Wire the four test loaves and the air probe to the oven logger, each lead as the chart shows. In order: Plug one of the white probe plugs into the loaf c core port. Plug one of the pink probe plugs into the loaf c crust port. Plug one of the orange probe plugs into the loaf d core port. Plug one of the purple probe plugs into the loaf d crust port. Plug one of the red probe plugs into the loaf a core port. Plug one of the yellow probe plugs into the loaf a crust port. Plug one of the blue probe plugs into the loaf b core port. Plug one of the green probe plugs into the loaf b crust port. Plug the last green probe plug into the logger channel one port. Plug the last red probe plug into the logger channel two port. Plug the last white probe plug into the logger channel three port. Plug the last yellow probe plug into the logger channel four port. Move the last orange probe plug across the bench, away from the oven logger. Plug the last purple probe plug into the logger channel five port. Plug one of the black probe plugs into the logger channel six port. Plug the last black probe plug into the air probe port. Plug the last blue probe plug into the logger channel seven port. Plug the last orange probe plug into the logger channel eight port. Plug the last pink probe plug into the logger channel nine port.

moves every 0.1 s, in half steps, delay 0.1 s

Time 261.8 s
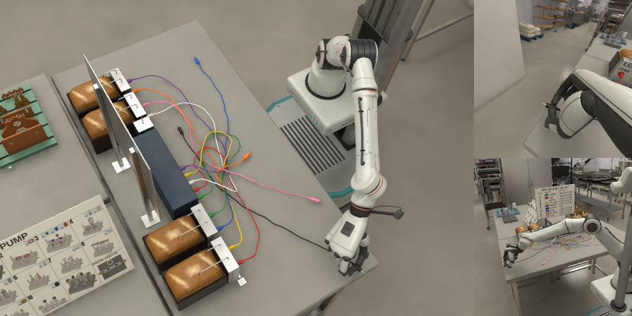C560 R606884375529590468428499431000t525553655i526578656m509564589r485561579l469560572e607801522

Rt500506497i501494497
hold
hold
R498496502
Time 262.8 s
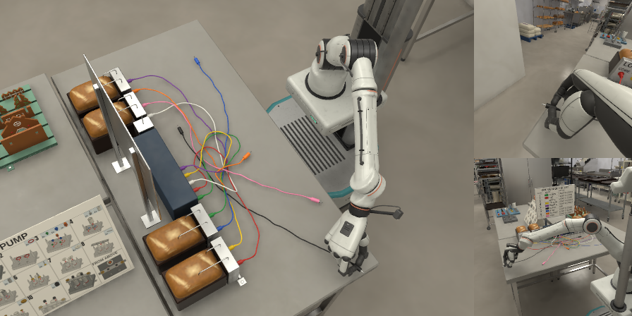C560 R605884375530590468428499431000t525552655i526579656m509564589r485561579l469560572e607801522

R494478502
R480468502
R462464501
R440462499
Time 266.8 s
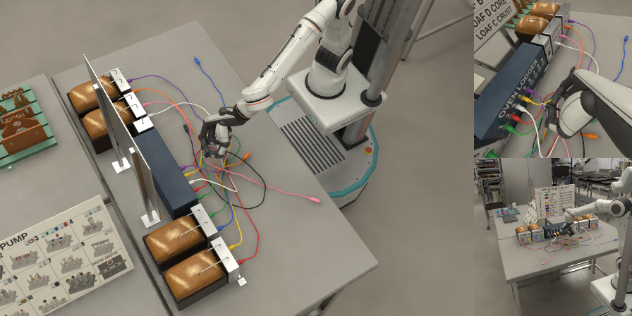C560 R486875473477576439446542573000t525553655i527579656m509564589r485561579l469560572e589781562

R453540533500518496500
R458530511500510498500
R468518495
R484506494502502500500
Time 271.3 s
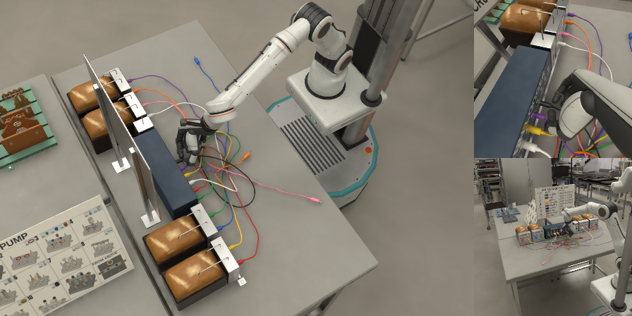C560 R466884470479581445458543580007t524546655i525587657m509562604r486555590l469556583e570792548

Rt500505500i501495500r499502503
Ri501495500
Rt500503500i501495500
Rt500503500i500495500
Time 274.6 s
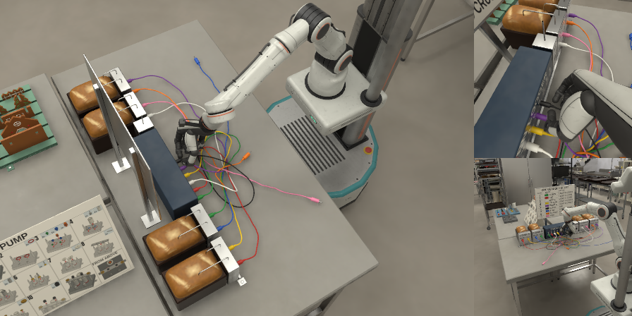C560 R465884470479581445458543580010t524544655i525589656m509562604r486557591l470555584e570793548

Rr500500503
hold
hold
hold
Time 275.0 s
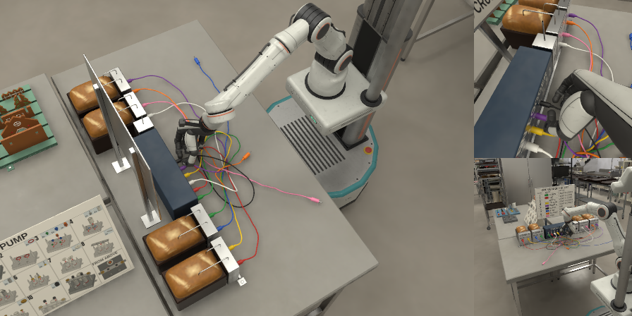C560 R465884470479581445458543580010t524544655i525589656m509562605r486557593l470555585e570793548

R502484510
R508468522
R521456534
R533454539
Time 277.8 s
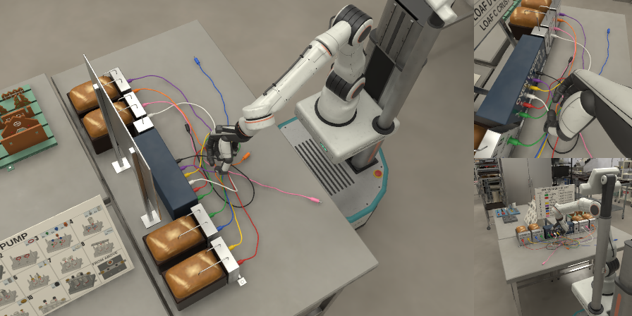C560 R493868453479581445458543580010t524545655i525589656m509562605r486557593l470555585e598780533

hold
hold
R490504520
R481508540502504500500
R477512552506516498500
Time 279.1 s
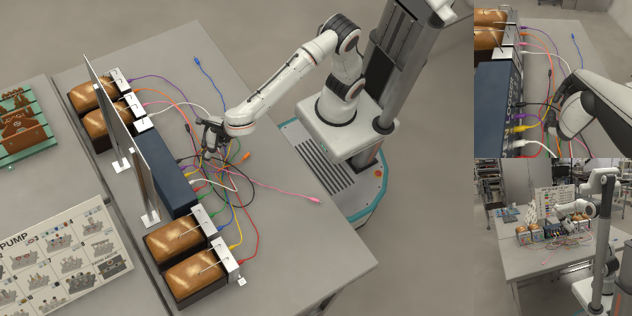C560 R482874476462589474502529596010t524545655i525589656m509562605r486557593l470555585e586785524

R483510528512536498500
R483508528512536498500
R483508530512536498500
R483510530514536498500
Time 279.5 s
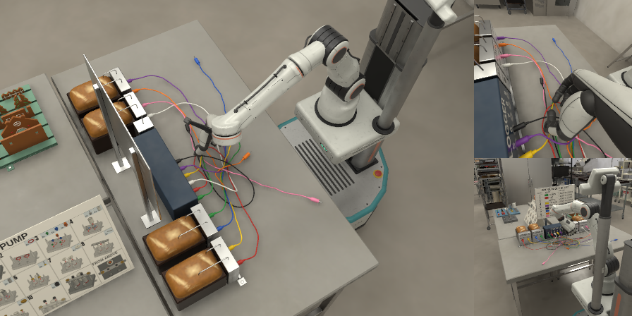C560 R478876483460591492529521594010t524545655i525589656m509562605r486557593l470555585e576792518

R483510530514534498500
R481510530512536498500
R479510532512536498500
R479512534512534498500
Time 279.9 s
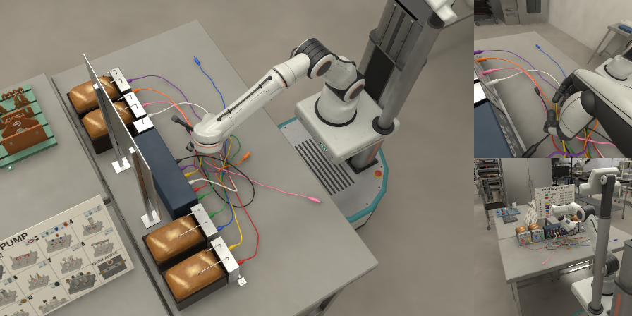C560 R474878490462592511553511584010t524545655i525589656m509562605r486557593l470555585e565801512

R477516538512536498500
R475520543514534498500
R473526543512532498500
R479532534508524500500
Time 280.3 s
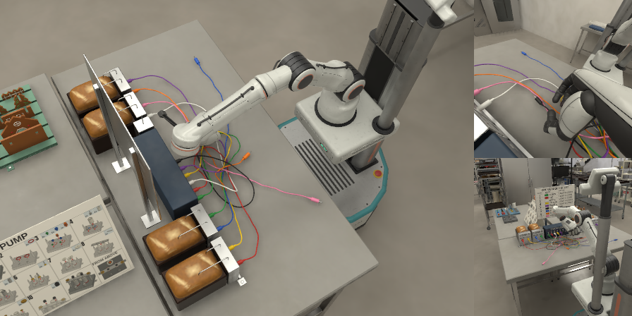C560 R469883501471591531576502566010t524545655i525589656m509562605r486557593l470555585e552814510

R488532522506514500500
R496520510
hold
hold
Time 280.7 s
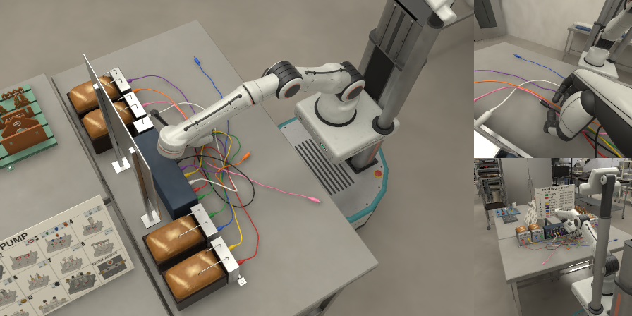C560 R467888504473590535580500561010t524545655i525589656m509562605r486557593l470555585e549819510

hold
R502498502
hold
R500498508t500501500
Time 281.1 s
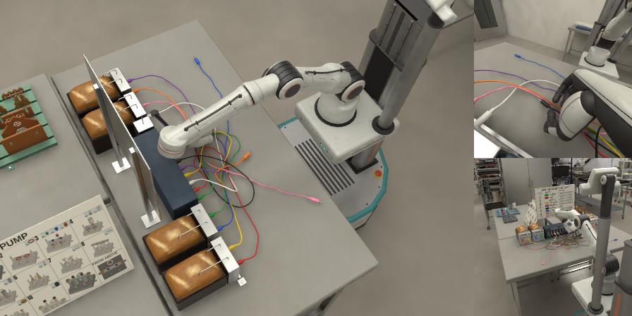C560 R467888504473590535579500561010t524545655i525589656m509562605r486557593l470555585e549819510

R496500522t501504498i501496498m500500498r500500499l500500498
R495504532t500501500i500499500m499500500r500500501l500500499
R497508534t500504499i500496499m500500498r500500498l500500498
R499512526500500502500t500500501i500500501m500500501r500500501l500500501
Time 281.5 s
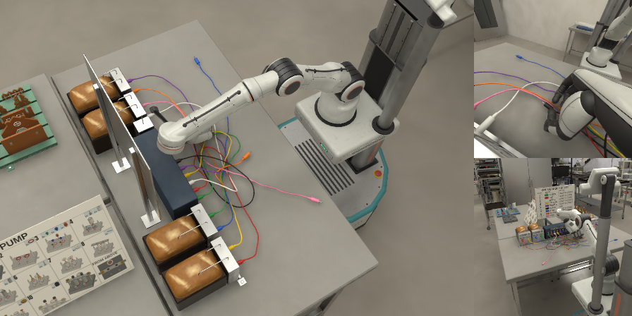C560 R466889510473590535579500561006t524547654i525587656m509562604r486557593l470555583e549817512

R498516518t500501499i500498499r500501500l501500500
R498518508t500499501i500500501r500500501l501500501
R496518500
R492514496500498500500l500500501
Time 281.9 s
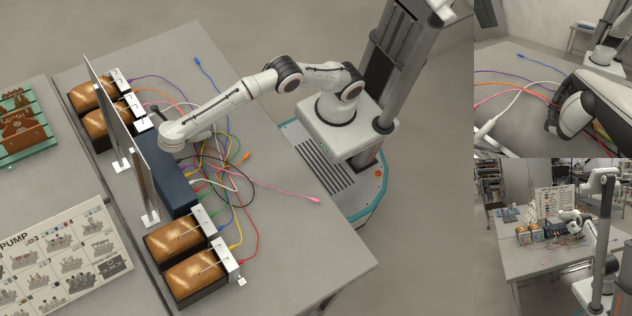C560 R465894511473590535579501561005t524547655i525587657m509561605r486557594l470555584e548817513

R488506494500494500500
R486500492500490500500
R484500490500488500500
R486504494498492500500
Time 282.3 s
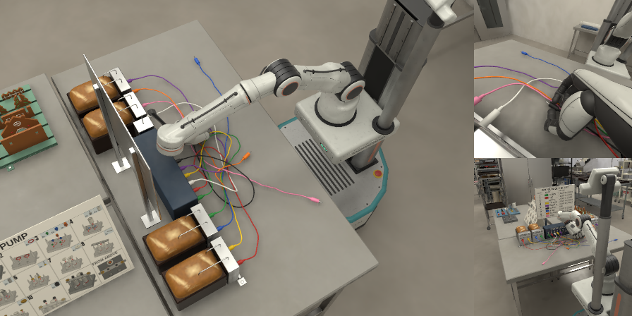C560 R462894510471590533575500566006t524547655i525587657m509561605r486557594l470555585e547820512

R494512498498496502500
R498514500
hold
hold
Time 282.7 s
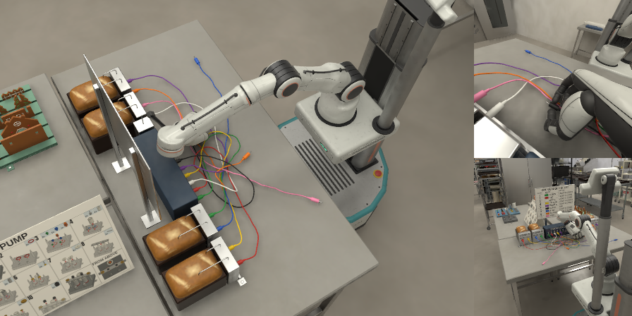C560 R461895509470590533574501567006t524547655i526586655m509561605r486557594l470555585e547820511

Ri499500502
R500508500t500505500i499502502
R500506498i499502501
R502504498t500505500
Rt500503500
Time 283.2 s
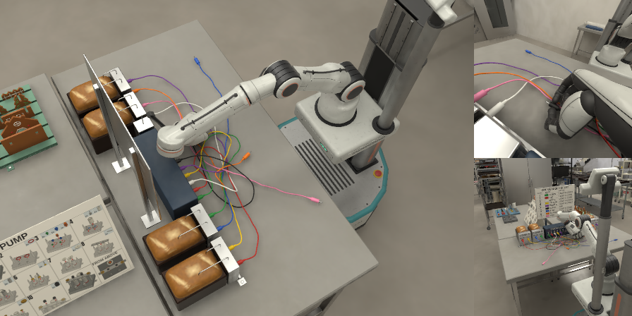C560 R461895509470590533574501567002t525551655i525588655m509562605r486557594l470555585e547820511

Rt500503500
Ri499502501
Rt500503499
Rt500503500
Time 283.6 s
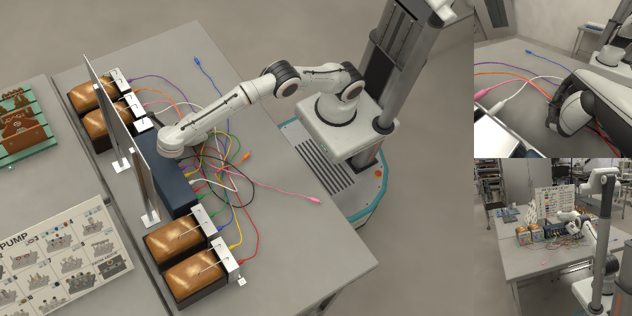C560 R461895509470590532574501567000t525555655i525589656m509562605r486557594l470555585e547820511

hold
Rt500502500i500501501
Rt500503500
R502498500t500501498i500499500
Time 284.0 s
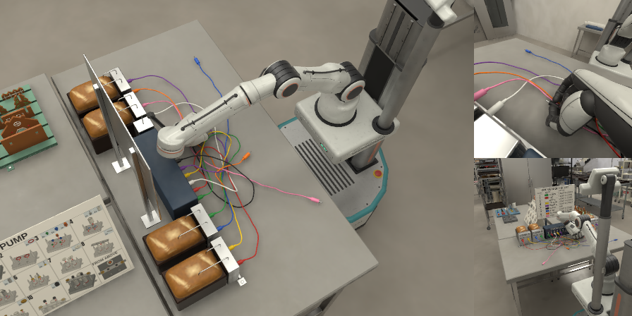C560 R461895509470590532574501567000t525558655i525589655m509562605r486557594l470555585e547820511

R502494502t501506496i501493498m500500497r500501497l500501497
R500488502t502512493i502487495m500500495r500500496l501501496
R500482502t501508496i501491497r500500496
R502478502t501506497i501494498m500500495r500500496l501501496
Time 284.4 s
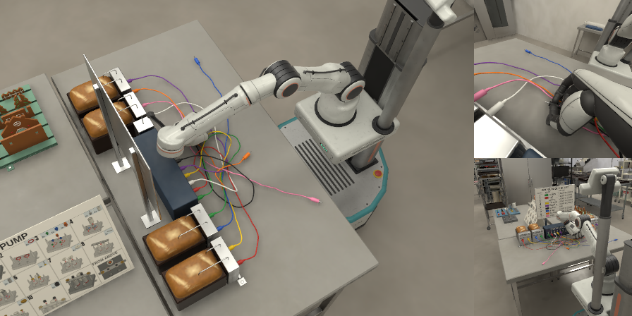C560 R461893509470590532574501567000t525559653i525587655m509562601r486557590l470556581e548820511

R502474502m500500496r500500496
R500468502t501507496i501493497m500500496r500501496l501501497
R500474502m500500496r500501496l500501497
R502488502t501508496m500500496r499501496l500501497
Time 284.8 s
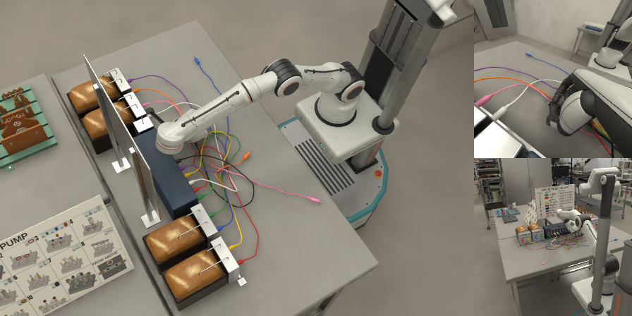C560 R461887509470590532574501567000t524559654i525586655m509562595r486558585l470558577e548818512

Rt501509496i501492497m500500496r499501496l500501497
Ri502491496m500501496r499501497l500501497
Rt502510495r500502497
Ri502490496m500502498
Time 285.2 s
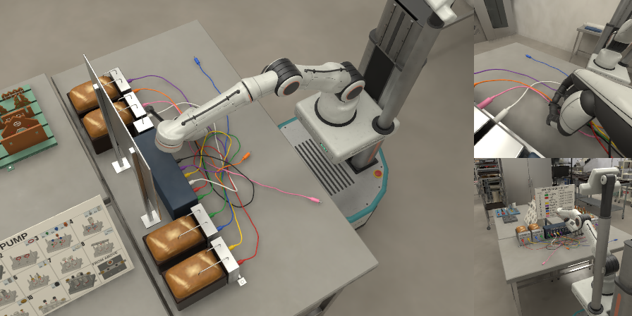C560 R461887509470590532574501567000t524560654i525586656m509562590r486559581l469559573e548818512

Rr500502499l500500499
R504500500t502511494
Ri502489495
Rt502512494
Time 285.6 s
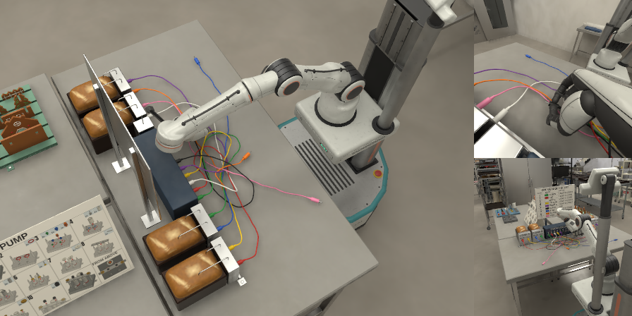C560 R461887508470590532574501567000t525560654i526586656m509564589r486561580l469559572e548818512

Ri502488495
Rt502512493
Rt502513493i502487494
hold
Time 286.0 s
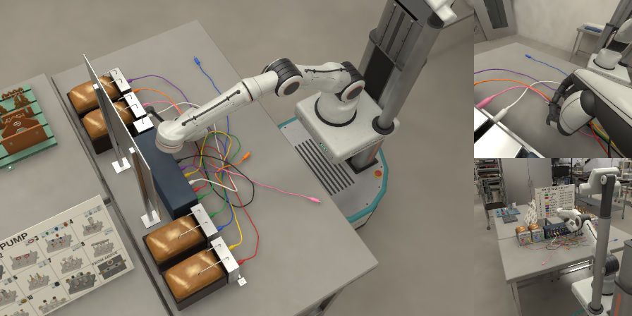C560 R461887509470590532574501567000t525560654i526586656m509564589r486561580l469559572e548818512

R502496502500498500500
R502486504498488500500t502514492i502487493
R504478504496478502500
R506474506494470504500
R506480506494464504500
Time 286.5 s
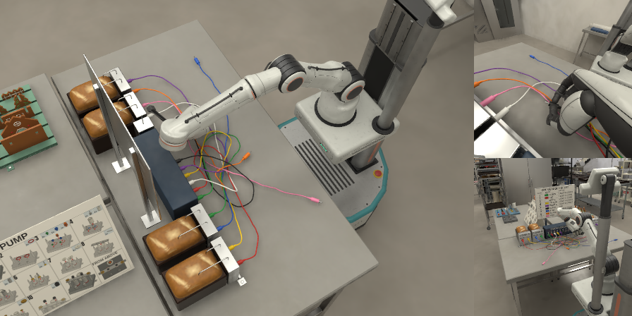C560 R461884509465590527566503575000t524560654i525586656m509564589r486561580l469559572e555809514

R506482506494462504500
R506484508494464504500
R506484510494464504500
R506486512494464502500
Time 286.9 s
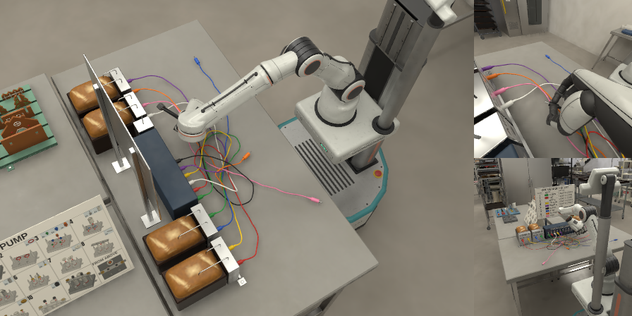C560 R461881510456589510539509592000t524560654i525586656m509564589r486561580l469559572e567796521

R506490516494464502500
R506494518494464504500
R506496518494464504500
R504500518494464504500
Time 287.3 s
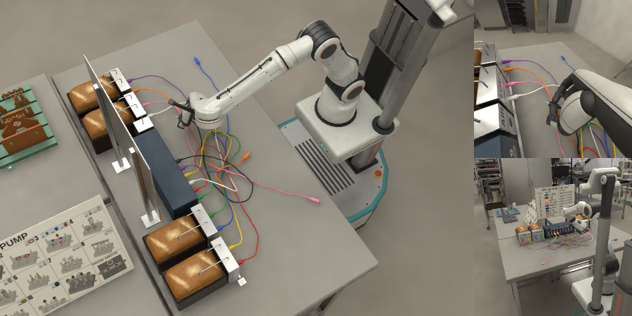C560 R462880511453588496515513598000t524560654i525586656m509564589r486561580l469559572e578787529

R498502514494464504500
R494504510494466502500
R490504508494464502500
R488504504494464504500
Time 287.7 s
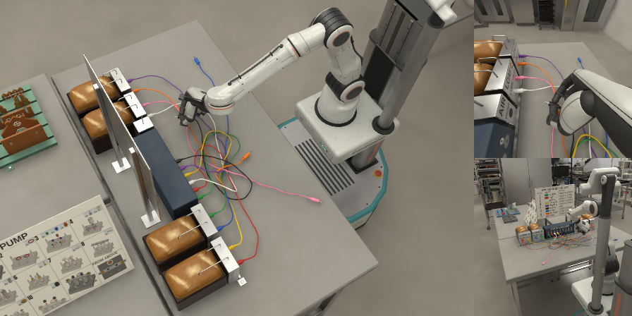C560 R461881513455587477484518597000t524560654i525586656m509564589r486561580l469559572e586783535

R488502502494464506500
R488504500494464504500
R486504498494466504500
R484506498496470504500
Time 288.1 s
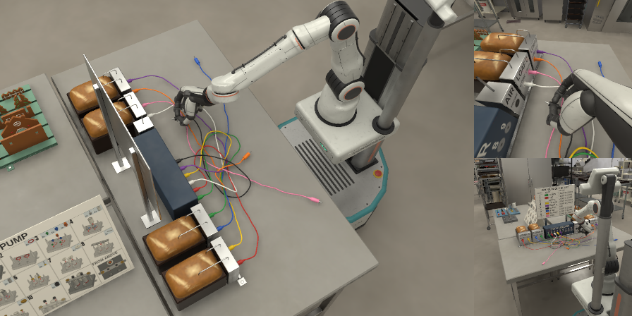C560 R458883511461584462458521588000t524560654i525586656m509564589r486561580l469559572e589781539

R488502498498482504500
R496498500498494502500
hold
hold
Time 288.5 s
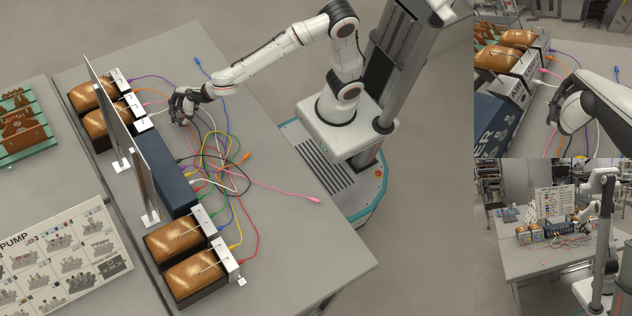C560 R456883511464583457450521584000t524560654i525586656m509564589r486561580l469559572e589781540

hold
R482496486506498490500
R461492471512494480500
R455492465514494478500
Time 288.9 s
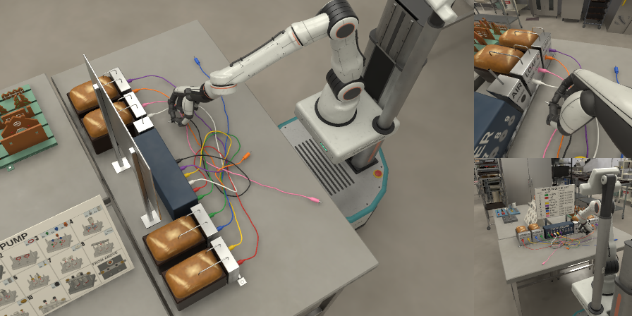C560 R453883508470587461450521584000t524560654i525586656m509564589r486561580l469559572e583783538

R459494469510494484500
R470496477504496492500
R478498486
R486498492500500500500
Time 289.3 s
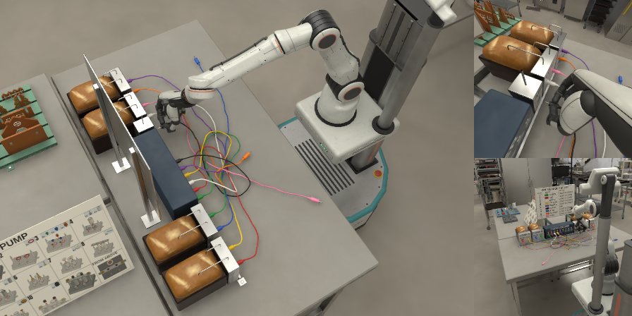C560 R446882503479591464450522584000t524560654i525586656m509564589r486561580l469559572e573788534

R488498494
R490496496500500502500
R494498496
R494498496
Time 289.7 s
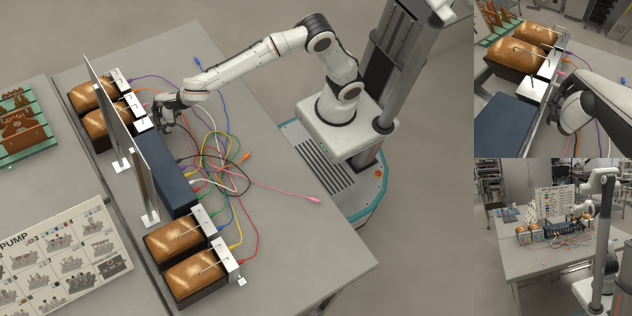C560 R443882502479591465450521584000t524560654i525586656m509564589r486561580l469559572e571790533

R494498496
R492498496
R492498496
hold
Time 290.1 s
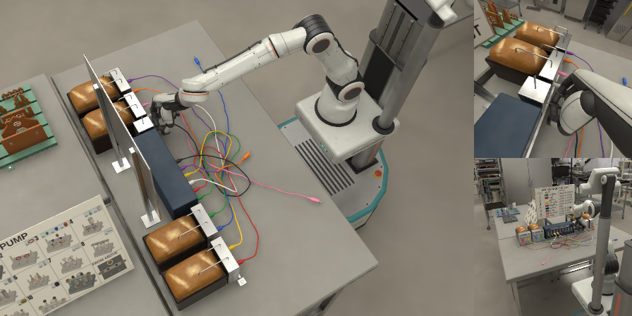C560 R442882501479591465450521584000t524560654i525586656m509564589r486561580l469559572e570791532

hold
Rt503511494i502490495
R502498502t501504498i501496498
R510500510498504504500t500499500i500501500
R518504518496508508500t500498500
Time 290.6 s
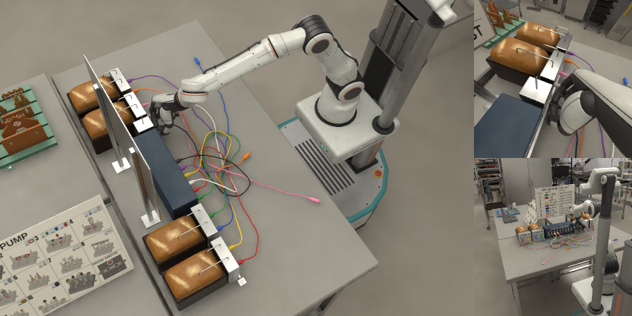C560 R442883501477591464451521585000t524559654i526586656m509564589r486561580l469559572e571790532

R522508522494508508500t499498500i499502500
R520510520494508508500t499498500i499503500
R512508514t500494500i500504500m500499503r500499502l500499502
Rt500489501i500502500m500499508r500498506
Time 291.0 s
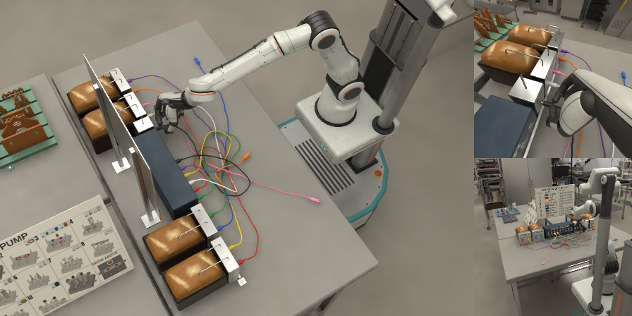C560 R446884504470588462454521586000t523555655i525589656m509564589r486561580l469559572e576787535

Rt501488500i500500501m500497510r500498505l501497507
Rt501494500i500497501m500499510r500498509l501499504
Rt500500499i500496500m500500508l501498507
Rm500500503r500499507l501499506
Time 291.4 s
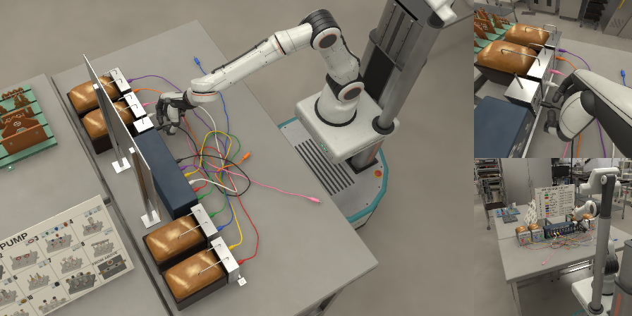C560 R446884505470588463454521586009t524544655i525588657m509561601r486558589l469557578e575787534

Rm500500503r500500503l501499505
Rt500503500i500497500r500500502
Rt500504500i500495500
Rt500504500
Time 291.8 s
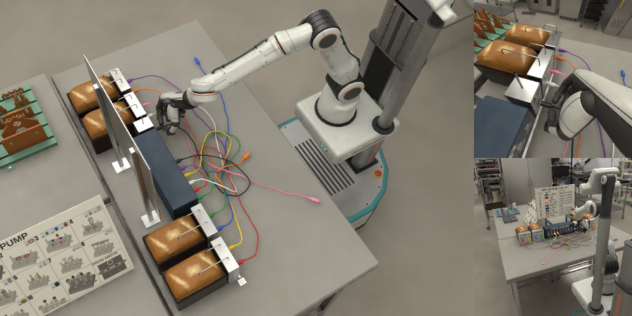C560 R446885505470588463454521586004t524548654i525584657m509561605r486557594l470555584e575787534

Rt500503500i501495500
Rt500503500i500495500
Rt500503500i500495500
Rt500504500i500495500
